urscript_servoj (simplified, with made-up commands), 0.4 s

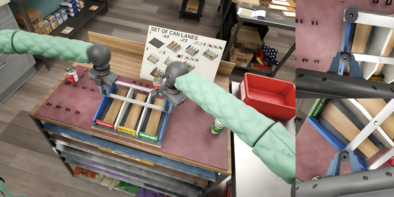R joints 119 43 -110 111 -70 83 86, 708 -155 111, 0 0 -100, 38 93 0, 23. L joints 108 47 -94 120 -75 92 -99, 638 143 111, 0 0 -100, 13 -99 0, 23. Torso joints 526. Camera 190 -282 756, 60 27 -75, 48 -87 7
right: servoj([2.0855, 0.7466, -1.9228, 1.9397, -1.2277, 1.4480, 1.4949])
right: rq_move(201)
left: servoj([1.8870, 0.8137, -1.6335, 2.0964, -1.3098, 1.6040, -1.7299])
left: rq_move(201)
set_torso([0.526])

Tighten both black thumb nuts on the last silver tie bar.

right: servoj([2.0861, 0.7446, -1.9232, 1.9380, -1.2258, 1.4483, 1.5039])
right: rq_move(161)
left: servoj([1.8838, 0.8138, -1.6309, 2.0967, -1.3104, 1.6056, -1.7596])
left: rq_move(162)
